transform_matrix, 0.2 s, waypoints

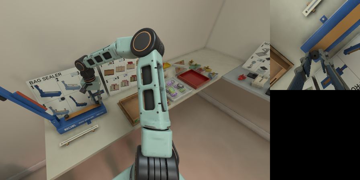R 550 38 115, 1 0 -100, 48 88 0, 24. Base. Camera -10 90 673, 62 -40 -68, -54 -84 0
matrix: -0.877 0.481 0.005 0.550 0.481 0.877 0.001 0.038 -0.004 0.003 -1.000 0.115; gripper: 0.024
base: 0.000 0.000 0.000

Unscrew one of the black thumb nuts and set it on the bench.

matrix: -0.766 0.643 0.006 0.536 0.643 0.766 0.000 0.035 -0.004 0.004 -1.000 0.125; gripper: 0.000
